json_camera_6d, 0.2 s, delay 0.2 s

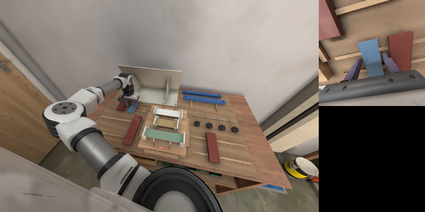R -195 0 773, 0 69 72, -98 -14 13, 62. Base. Camera 590, 0 -69 -72
{"arm": {"position": [-0.195, 0.000, 0.773], "rotation": [-0.195, 0.709, -0.678, -0.981, -0.141, 0.134], "gripper": 0.062}, "base": [0.000, 0.000, 0.000]}

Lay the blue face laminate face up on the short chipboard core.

{"arm": {"position": [-0.195, 0.002, 0.774], "rotation": [-0.194, 0.704, -0.683, -0.981, -0.139, 0.135], "gripper": 0.046}, "base": [0.000, 0.000, 0.000]}
